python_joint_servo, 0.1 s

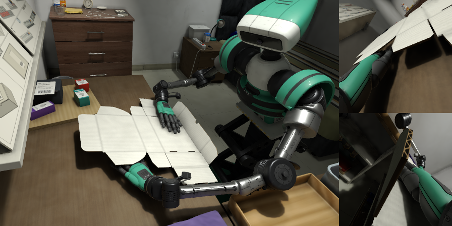R joints 24 40 -18 109 94 -66 -81, 470 -102 713, 24 41 -88, -12 91 39, 31, tips 56 103 75, 27 144 96, 4 154 101, -18 145 97, -40 123 85. L joints 63 33 -40 59 108 -58 -79, 684 157 724, 25 -38 -89, -30 84 -44, 29, tips 56 -104 74, 26 -141 101, 4 -154 101, -17 -145 97, -40 -123 85. Torso joints 132. Base. Camera 823 692 1402, -34 -75 -56, -93 34 11
right.servo_j([0.421, 0.703, -0.319, 1.900, 1.647, -1.155, -1.410])
right.gripper.move(0.031)
right.move_thumb(0.056, 0.103, 0.075)
right.move_index(0.027, 0.144, 0.096)
right.move_middle(0.004, 0.154, 0.101)
right.move_ring(-0.018, 0.145, 0.097)
right.move_little(-0.040, 0.123, 0.085)
left.servo_j([1.108, 0.568, -0.696, 1.024, 1.882, -1.017, -1.383])
left.gripper.move(0.029)
left.move_thumb(0.056, -0.104, 0.074)
left.move_index(0.026, -0.141, 0.101)
left.move_middle(0.004, -0.154, 0.101)
left.move_ring(-0.017, -0.145, 0.097)
left.move_little(-0.040, -0.123, 0.085)
torso.move(0.132)
base.move(0.000, 0.000, 0.000)

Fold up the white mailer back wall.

right.servo_j([0.491, 0.713, -0.372, 1.870, 1.626, -1.227, -1.254])
right.gripper.move(0.017)
right.move_thumb(0.057, 0.103, 0.076)
right.move_index(0.026, 0.142, 0.099)
right.move_middle(0.004, 0.148, 0.108)
left.servo_j([1.119, 0.516, -0.702, 1.027, 1.864, -1.000, -1.370])
left.gripper.move(0.028)
left.move_index(0.027, -0.143, 0.097)
left.move_middle(0.004, -0.153, 0.101)
left.move_ring(-0.017, -0.144, 0.097)
